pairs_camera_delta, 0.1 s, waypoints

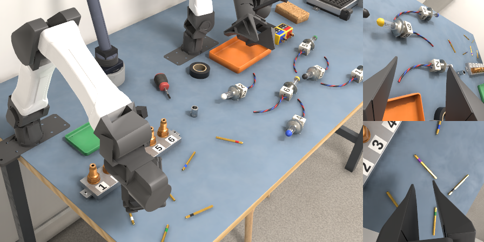R -61 112 996, 25 44 86, 96 -21 -18, 27. L 241 -228 1380, 12 91 -40, -73 -19 -66, 75. Camera 819, 7 -75 -65

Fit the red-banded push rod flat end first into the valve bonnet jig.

R: position x=+31 y=-5 z=+16 rotation rx=-6.7 ry=-9.1 rz=-7.1
